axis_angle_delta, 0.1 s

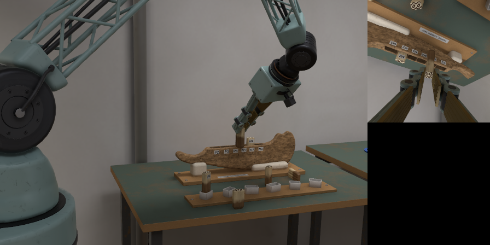R 719 538 193, -22 63 -74, -94 -33 0, 17. Base. Camera 88 -853 516, 29 93 -20, 96 -30 1

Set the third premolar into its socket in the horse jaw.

position: -0.5 1.2 0.5; rotation: 0.07 0.02 1.00 13.0; gripper: 0.0
base: 0.0 0.0 0.0
